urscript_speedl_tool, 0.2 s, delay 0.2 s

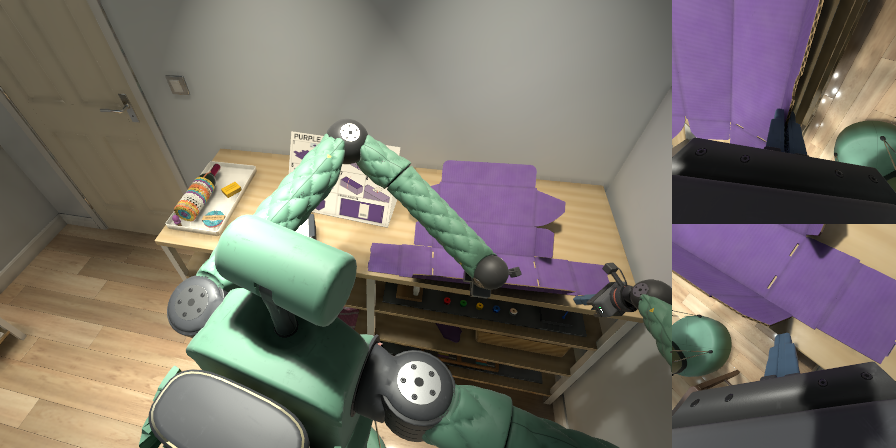R 655 1033 596, -32 82 47, 83 0 56, 0. L 358 1011 662, 9 88 46, -16 47 -87, 3. Base. Camera 1902, -5 74 68, 100 7 0

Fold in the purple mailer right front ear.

speedl(in_tool([0.111, 0.025, 0.032, 0.00, 0.00, 0.00]), a=5) # right
rq_move(255) # right
speedl(in_tool([-0.001, 0.001, -0.002, 0.00, 0.00, 0.00]), a=5) # left
rq_move(255) # left
set_base([0.000, 0.000, 0.00])
